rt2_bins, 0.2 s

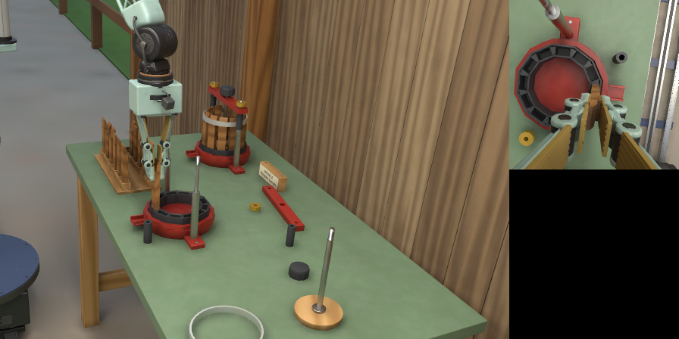R 862 147 167, 7 -2 -100, -40 -92 -1, 13. Base. Camera 1955 -819 832, -57 72 -40, 76 65 9

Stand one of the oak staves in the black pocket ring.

0 127 128 127 128 128 128 254 128 128 128
